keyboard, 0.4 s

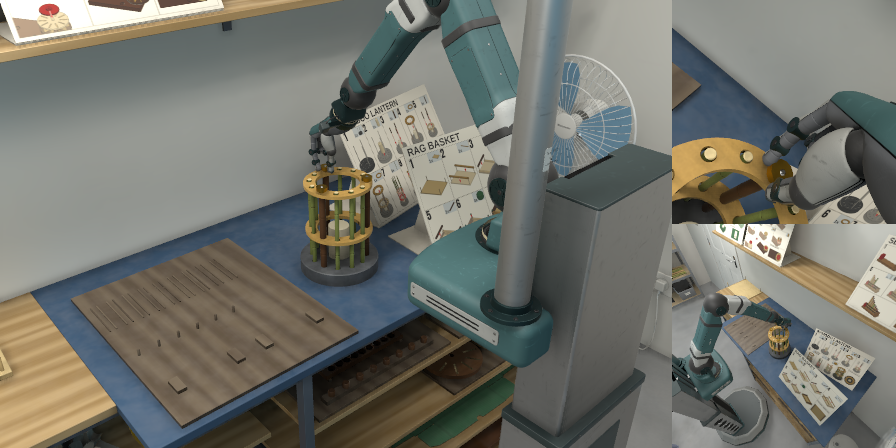R -39 670 1497, 0 100 0, -58 0 82, 3, tips 7 32 125, 26 56 125, 6 45 70. Base. Camera 1764, -1 48 88, 100 2 0

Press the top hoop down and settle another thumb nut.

> x3 thumb -5 -2 0 index 0 4 1
